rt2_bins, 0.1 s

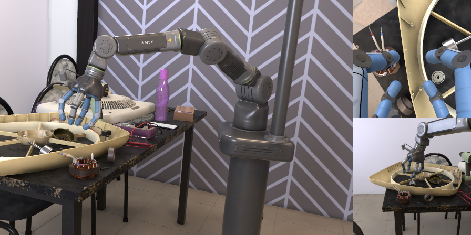R 627 416 155, 28 26 -93, 5 -96 -26, 56, tips 0 -36 146, 37 0 146, 0 37 147, -37 0 147. Camera 251 1502 426, 5 -98 -21, -99 -7 8

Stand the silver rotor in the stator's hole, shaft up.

0 139 118 124 133 128 120 199 128 130 128 127 128 128 128 127 128 129 128 128
